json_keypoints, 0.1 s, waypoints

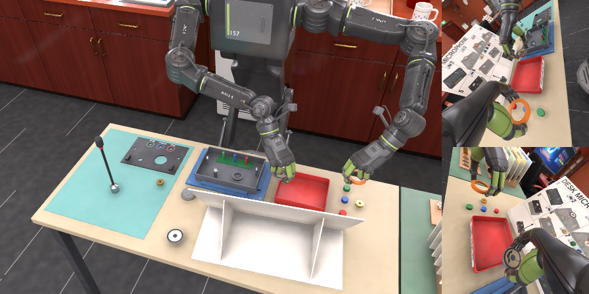R 459 222 892, -1 0 -100, 67 74 -1, 44, tips 15 16 124, 24 75 126, 6 75 125, -10 42 56, -22 42 51. L 410 449 899, 0 0 -100, -62 79 0, 51, tips 15 -12 124, 24 -78 125, 6 -78 125, -10 -43 56, -22 -42 51. Base. Camera 1281 319 1789, -68 -24 -69, -32 95 -2
{"right": {"points": [460.5, 222.0, 1011.7, 437.8, 198.4, 891.9, 480.7, 245.5, 891.4], "thumb": [14.8, 16.4, 124.3], "index": [23.6, 75.2, 125.6], "middle": [6.0, 74.9, 125.4], "ring": [-10.0, 42.2, 56.2], "little": [-21.8, 41.9, 50.9]}, "left": {"points": [409.9, 448.5, 1019.0, 388.2, 476.7, 899.1, 431.8, 420.9, 899.0], "thumb": [15.4, -12.0, 124.5], "index": [24.1, -77.9, 124.9], "middle": [6.0, -77.6, 125.4], "ring": [-10.0, -43.1, 55.7], "little": [-22.0, -42.1, 50.8]}, "base": [0.0, 0.0, 0.000]}

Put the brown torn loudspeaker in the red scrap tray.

{"right": {"points": [464.1, 255.0, 996.7, 447.0, 237.4, 876.7, 480.7, 273.0, 876.7], "thumb": [15.8, 30.2, 122.5], "index": [22.7, 67.6, 124.4], "middle": [6.0, 66.9, 123.3], "ring": [-10.5, 41.7, 56.8], "little": [-21.5, 41.9, 50.8]}, "left": {"points": [410.1, 448.1, 1018.7, 392.5, 470.6, 898.7, 427.2, 425.7, 898.6], "thumb": [15.4, -27.3, 122.2], "index": [22.4, -70.3, 124.0], "middle": [5.9, -70.3, 123.1], "ring": [-10.4, -42.5, 56.0], "little": [-21.5, -41.7, 51.0]}, "base": [-0.3, 0.3, 0.000]}
